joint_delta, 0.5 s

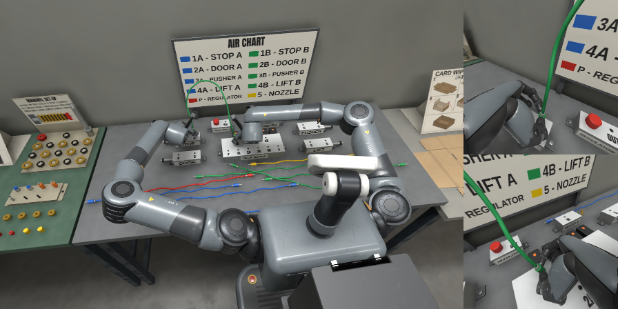R joints 104 31 -87 87 -112 70 -31, 581 136 51, 30 58 -76, 66 -70 -27, 0, tips 13 35 106, 25 56 110, 6 46 63, -14 43 56. L joints 95 96 -103 98 -94 30 -92, 645 319 64, 38 -54 -75, -74 -67 10, 2, tips 17 -33 108, 25 -56 109, 6 -46 63, -14 -43 57. Torso joints 516. Base. Camera -168 231 854, 63 -6 -77, -14 -99 -3

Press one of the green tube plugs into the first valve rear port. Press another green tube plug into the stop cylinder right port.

R499514498518498500505500t505513494i499488493m500500499r500500500 L492495498499490491509498t503487494i499512492m500500499r500500500 B500500500
